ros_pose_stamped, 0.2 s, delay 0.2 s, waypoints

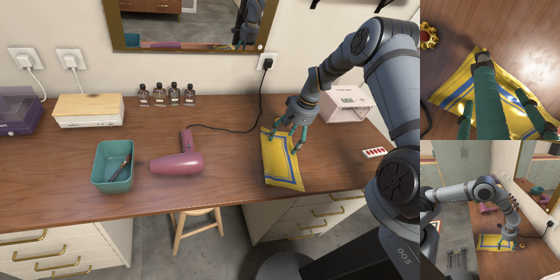R 77 -503 10, 0 0 -100, -95 32 0, 101. Base. Camera 552 8 645, -20 -64 -74, -98 18 11
pose: {position: {x: 0.0771, y: -0.5034, z: 0.0097}, orientation: {x: 0.584, y: -0.811, z: 0.000, w: 0.002}}
gripper: {position: 0.1006}
base: {forward: 0.0000, left: 0.0000, turn_left: 0.000}

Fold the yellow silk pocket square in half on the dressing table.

pose: {position: {x: 0.0753, y: -0.5064, z: 0.0198}, orientation: {x: 0.586, y: -0.811, z: 0.003, w: 0.004}}
gripper: {position: 0.1002}
base: {forward: -0.0002, left: 0.0002, turn_left: 0.000}
